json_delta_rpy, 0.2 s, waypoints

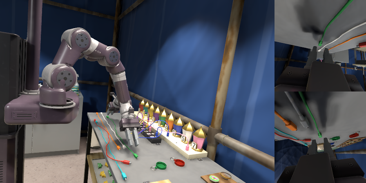R 396 -219 879, 3 -71 -70, 100 4 0, 22. L 410 304 879, -15 68 -71, -98 -22 0, 22. Base. Camera 81 -902 1223, 40 91 -12, 91 -39 12

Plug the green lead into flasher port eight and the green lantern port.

{"right": {"position": {"x": -0.2, "y": -9.4, "z": -6.7}, "rotation": {"roll": 0.0, "pitch": 0.1, "yaw": 0.5}}, "left": {"position": {"x": -2.4, "y": 8.2, "z": -7.4}}, "base": {"forward": -0.1, "left": 0.0, "turn_left": 0.0}}
